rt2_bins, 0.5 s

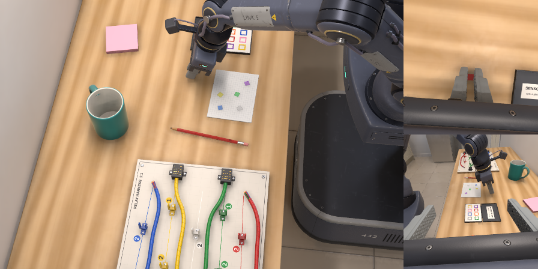R 445 -173 228, -1 95 -30, 100 3 4, 110. L 538 149 24, 33 0 -94, 1 -100 0, 9. Camera 382 950 1165, 9 -49 -87, -99 -12 -3

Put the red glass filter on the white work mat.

0 128 128 128 128 128 128 0 77 130 145 128 128 128 235
